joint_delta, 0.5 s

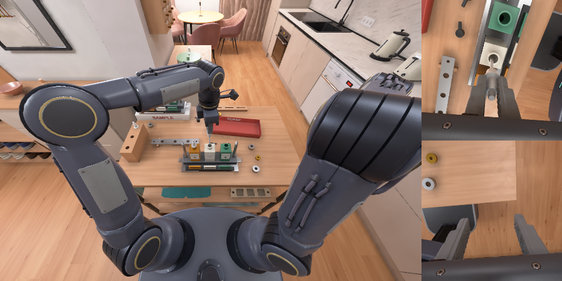R joints -53 28 -104 94 15 77 -51, 351 -420 260, 0 0 -100, 0 -100 0, 56. L joints -24 32 17 82 -24 82 148, 432 4 255, -1 0 -100, -98 -18 1, 13. Torso joints 578. Base. Head 0 53. Camera 47 -1 684, 61 0 -80, 0 -100 0

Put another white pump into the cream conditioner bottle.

L511527481573486398512495 B500500500 E501500
